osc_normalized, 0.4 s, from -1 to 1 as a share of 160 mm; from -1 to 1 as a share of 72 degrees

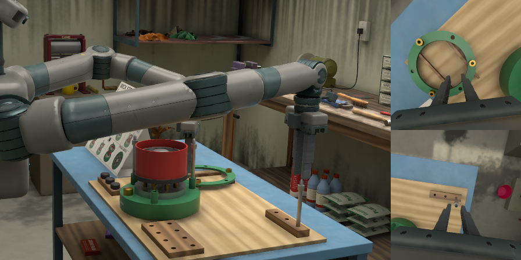R 794 -293 183, 0 0 -100, 0 -100 0, 30. L 694 209 62, 0 0 -100, -53 -85 0, 33. Base. Camera -115 -1632 646, 40 89 -22, 92 -40 4

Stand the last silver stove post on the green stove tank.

[0.010, 0.002, -0.158, 0.000, 0.000, 0.007, 0.53, -0.003, -0.170, 0.000, 0.000, 0.000, 0.000, 0.48, 0.000, 0.000, 0.000]
